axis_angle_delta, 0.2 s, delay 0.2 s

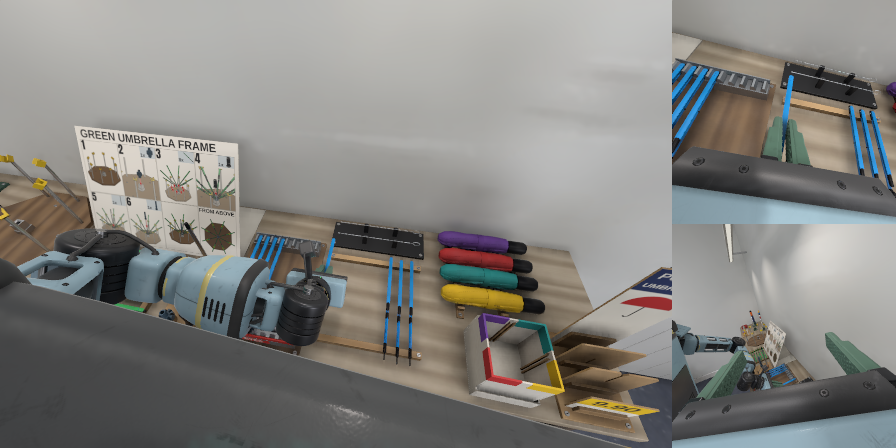R 435 -236 539, 31 95 -7, 95 -31 4, 110. L 442 127 77, 77 5 -64, 6 -100 0, 7. Base. Head 14 49. Camera 116 19 638, 63 16 -76, 25 -97 0

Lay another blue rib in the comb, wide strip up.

right position: 0.0 0.0 0.1
left position: -0.7 9.8 -0.1; rotation: 0.76 0.04 0.64 0.1; gripper: 0.0
head: -0.1 -0.1
